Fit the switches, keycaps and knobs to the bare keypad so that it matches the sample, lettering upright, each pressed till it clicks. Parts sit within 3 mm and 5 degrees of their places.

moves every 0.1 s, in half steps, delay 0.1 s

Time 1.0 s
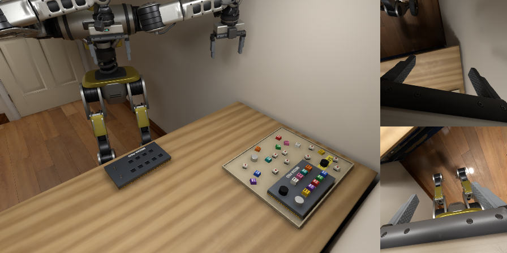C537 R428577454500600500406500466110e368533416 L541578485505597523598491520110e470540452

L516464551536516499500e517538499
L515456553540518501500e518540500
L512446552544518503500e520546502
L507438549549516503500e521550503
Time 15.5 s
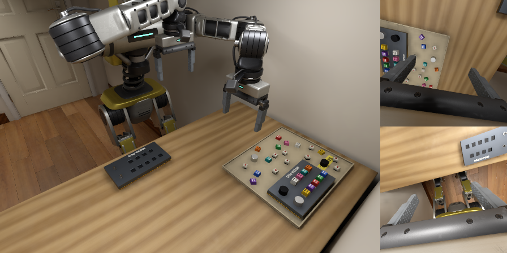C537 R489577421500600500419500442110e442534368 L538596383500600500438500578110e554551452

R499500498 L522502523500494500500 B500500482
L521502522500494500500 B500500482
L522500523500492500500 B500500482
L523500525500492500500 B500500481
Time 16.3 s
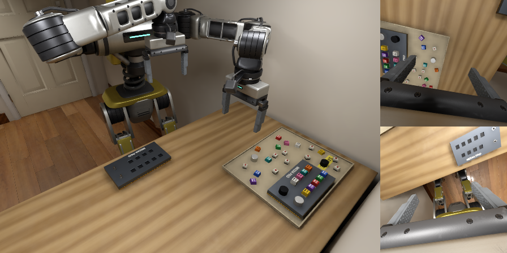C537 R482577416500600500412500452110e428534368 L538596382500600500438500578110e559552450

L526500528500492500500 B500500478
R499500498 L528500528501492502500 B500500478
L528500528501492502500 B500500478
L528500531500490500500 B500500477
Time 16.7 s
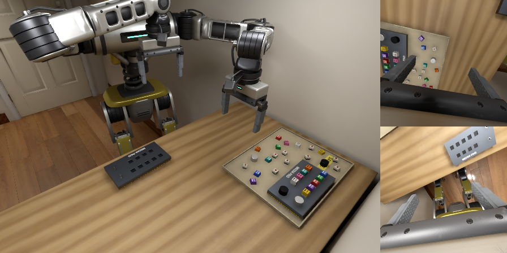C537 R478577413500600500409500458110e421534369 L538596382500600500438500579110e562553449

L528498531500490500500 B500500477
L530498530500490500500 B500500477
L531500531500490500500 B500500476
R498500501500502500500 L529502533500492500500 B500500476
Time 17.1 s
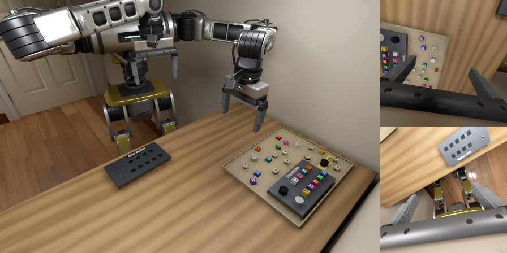C537 R473577411500600500406500465110e413534371 L538596382500600500438500578110e565553448

R497500500 L529502533500492500500 B500500476
L531500531502490499500 B500500476
L532500533502490499500 B500500475
L532500533500490500500 B500500475
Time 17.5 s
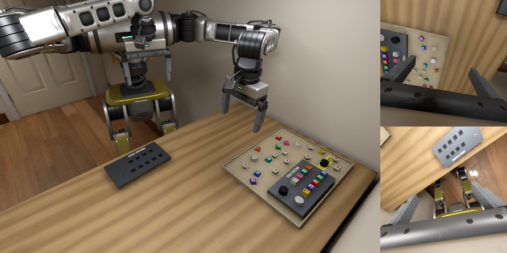C537 R468577409500600500404500473110e405534374 L538596382500600500438500579110e567553447

L531500534500490500500 B500500476
L531500534500490500500 B500500476
L532500533500490500500 B500500475
L532500533501490502500 B500500475
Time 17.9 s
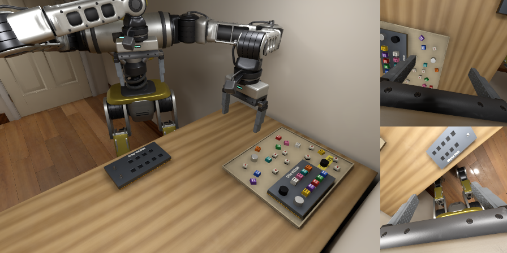C537 R463577407500600500402500480110e398534377 L538596382500600500438501579110e569554446

L531500534501490502500 B500500475
L531500534500490500500 B500500475
L531500534500490500500 B500500476
L532500533502490499500 B500500476
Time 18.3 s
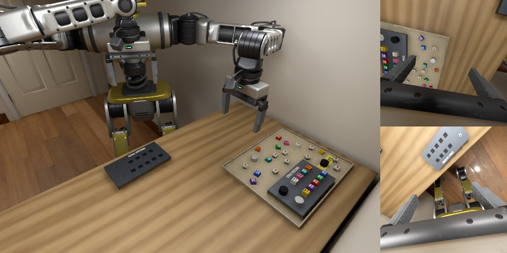C537 R458577406500600500401500488110e390534381 L538596382500600500438500579110e570554446

L532500533502490499500 B500500476
L531500534500490500500 B500500476
L531500534500490500500 B500500476
L529500533500490500500 B500500476
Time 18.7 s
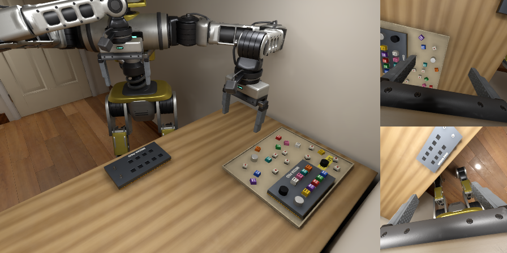C537 R452577405500600500400500496110e383534385 L538596382500600500438500578110e571554446

L531500531500490500500 B500500476
L531500531500490500500 B500500477
L529500533500490500500 B500500477
R503500500 L529500533500490500500 B500500477
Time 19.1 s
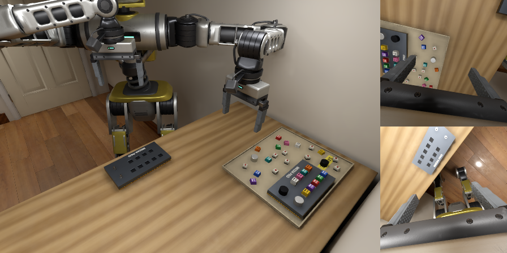C537 R447577404500600500400500504110e377534390 L538596383500600499438500578110e571553446

L529500533502490499500 B500500478
L529500533502492499500 B500500478
R500500500500498500500 L528500531500492500500 B500500479
L527500530501490502500 B500500479
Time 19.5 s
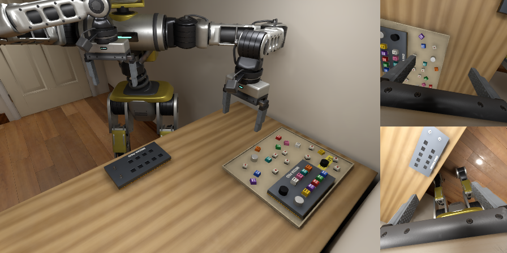C537 R442577404500600500400500510110e372534394 L539596383500600500437500578110e571552447

L527500530501490502500 B500500479
R502500499 L528500528500492500500 B500500480
L527500527500492500500 B500500481
R503500500 L526500528500492500500 B500500481
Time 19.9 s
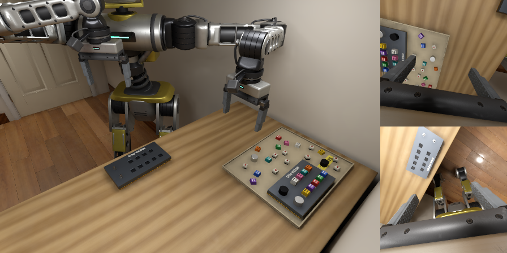C537 R439577404500600500401500515110e367534399 L539596383500600500437500578110e571551448

L524500527500492500500 B500500481
L524500527500492500500 B500500482
L524500527500492500500 B500500483
L523500525500492500500e502504534 B500500484
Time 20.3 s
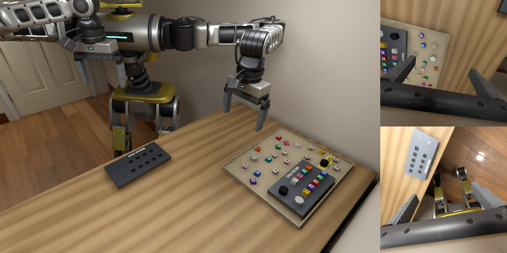C537 R435577404500600500402500521110e363534403 L540596384500600500436500577110e570550449

R503500500500498500500 L522500523500494500500 B500500484
L520500525502494499500 B500500485
L519500523502494499500 B500500485
L519500520500494500500 B500500486
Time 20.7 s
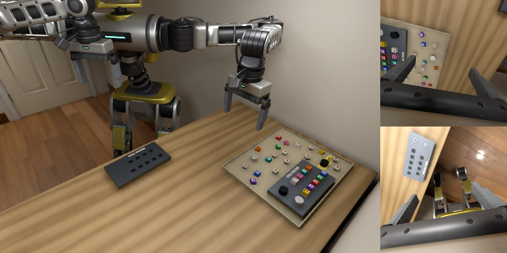C537 R432577405500600500403500525110e360534407 L540596384500600500436500577110e569551450

R502500499 L519500520500494500500 B500500487
L516500520500494500500 B500500488
L517500517500494500500 B500500488
R501500502500498500500 L517500517500494500500 B500500489
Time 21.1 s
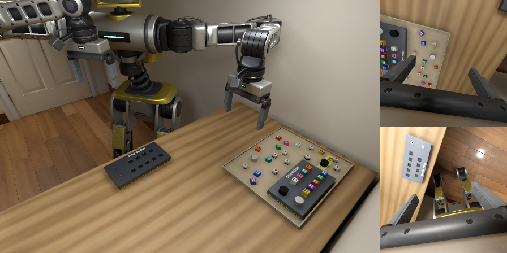C537 R429577405500600500404500529110e358534410 L541596385500600500436500577110e568550451

R503500500 L514500517500496500500 B500500490
L513500515500496500500 B500500491
R502500499 L513500513500496500500 B500500491
L513500513500496500500 B500500492
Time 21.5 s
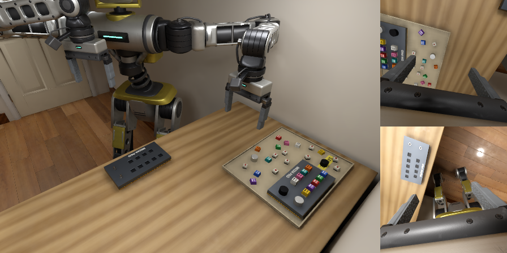C537 R428577406500600500405500531110e357534412 L541596385500600500435500576110e567550453

R502500499 L510500512500496500500 B500500493
R503500500 L510500512500496500500 B500500494
R503500500500498500500 L510500510 B500500494
L509500508500498500500e499510508 B500500495
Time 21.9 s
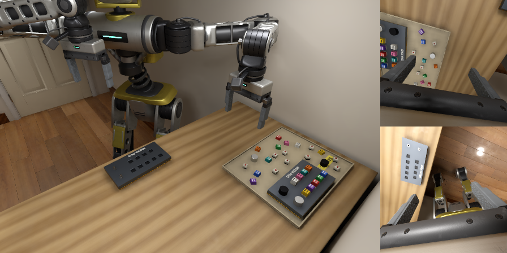C537 R427577406500600500405500532110e356534414 L542596386500600500435500576110e566549454

R502500499 L506500508e499510508 B500500496
L505500506500498500500e499502508
R502500499 L505500506e498498504 B500500498
L504500505500498500500
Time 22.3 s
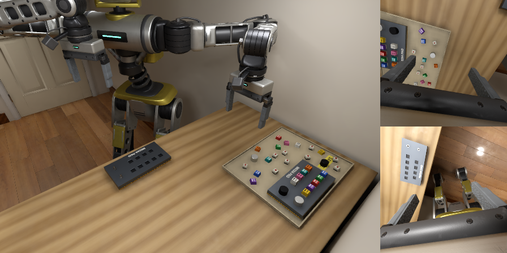C537 R426577406500600500406500533110e356534415 L542596387500600500435500576110e565551454

R503500500500498500500 L503500503
L503500503
hold
hold
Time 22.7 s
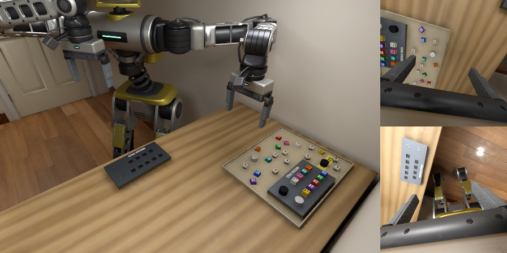C537 R427577406500600500405500532110e356534414 L543596387500600500434500575110e565550455

hold
R500504500 L500504500
R500516500e500516500 L500516500e500516500
R500528500e500530500 L500528500e500532500
R500540500e500538500 L500540500e500538500
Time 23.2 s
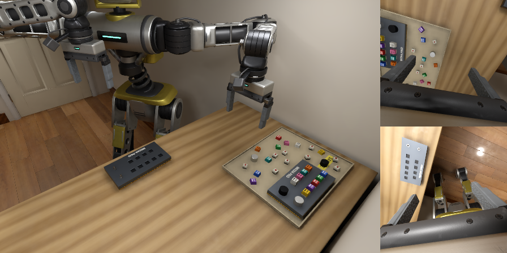C537 R427580406500600500405500532110e356537414 L543599387500600500434500575110e565554455

R500548500e499544498 L500548500e498536501
R500546500e499542498 L500546500e500536500
R500536500e500534500 L500536500e500534500
R500532500e500532500 L500532500e500534500
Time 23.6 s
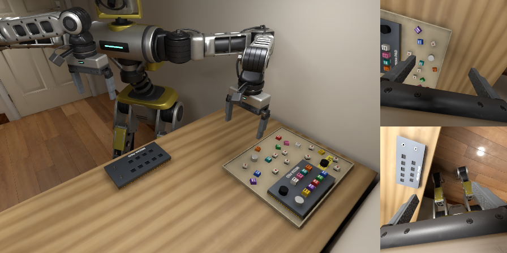C537 R427591406500600500405500532110e356546414 L543610387500600500434500575110e565562455

R500532500e500534500 L500532500e500534500
R500536500e500536500 L500536500e500534500
R500536500e500536500 L500534500e500536500
R500534500e500536500 L500534500e500536500
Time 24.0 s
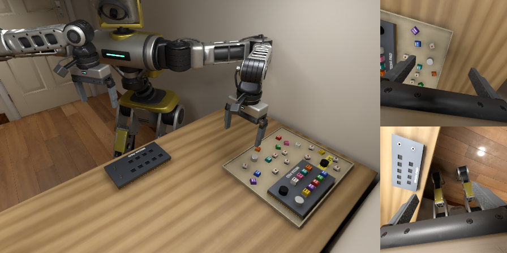C537 R427599406500600500405500532110e356554414 L543617387500600500434500575110e565570456

R500534500e500536500 L500536500e500536500
R500536500e500536500 L500536500e500536500
R500536500e500536500 L500536500e500536500
R500536500e500536500 L500534500e500536500
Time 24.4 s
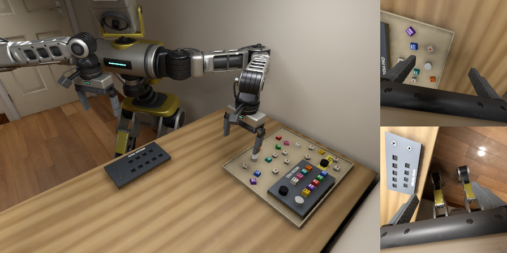C537 R427605406500600500405500532110e356562414 L543624387500600500434500575110e565578456

R500534500e500534500 L500534500e500536500
R500528500e501530502 L500528500e500536500
R500516500e501522502 L500516500e500530497
hold
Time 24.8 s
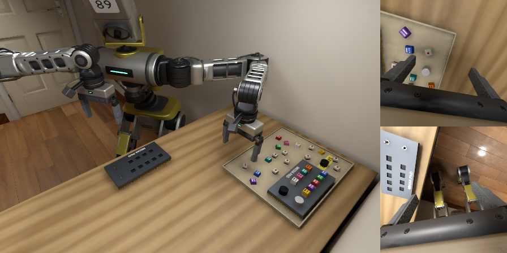C537 R427612406500600500405500532110e356569414 L543631387500600500434500575110e565585455

hold
hold
hold
hold
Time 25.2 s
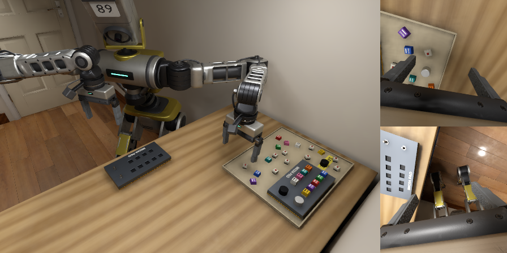C537 R427612406500600500405500532110e356569414 L543631387500600500434500575110e565586455

R484500503 L518500503500500500460
R462500508 L543500506502498499460
R429500514 L576500510502498499460
R399500518 L604500513500498500460e494502531
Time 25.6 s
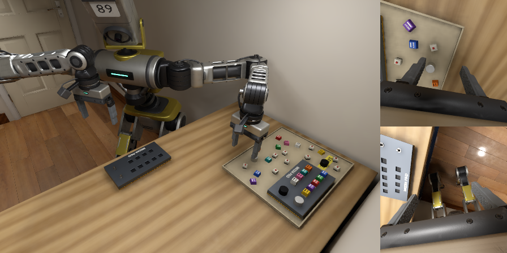C537 R418612407500600500405500532110e348570418 L552631388500600500434500575063e565585459

R374500523e391516584 L615500514500498500460e495504525
R362500528e388504613 L608502512500498500500e497502513
R368500528e405510617 L579512511
R387500523e430518604 L546522506499498498500
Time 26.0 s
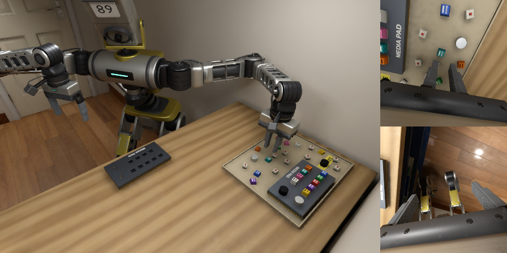C537 R386612414501600500405501532110e324573441 L575633392499600500433499574023e564585462

R419500515 L521522501
R451500509 L506518501
R477500503
L499504498
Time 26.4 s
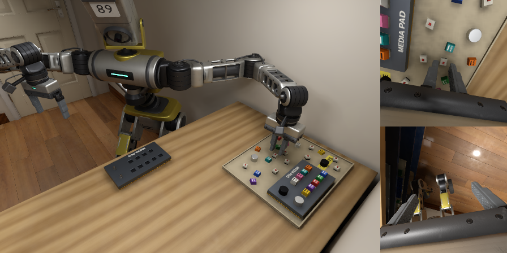C537 R377612415501600500405501532110e318576453 L577636392500600500432500573023e564586463

hold
hold
L500504500500498500500
L500508500500494500500
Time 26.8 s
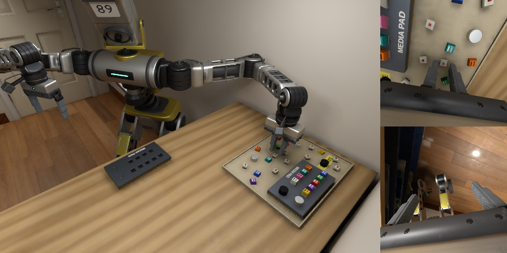C537 R377612415500600500405500532110e318576452 L577637391500600500432500573023e564586462

L500514500
L500518500500498500492
L500516500
L500510500
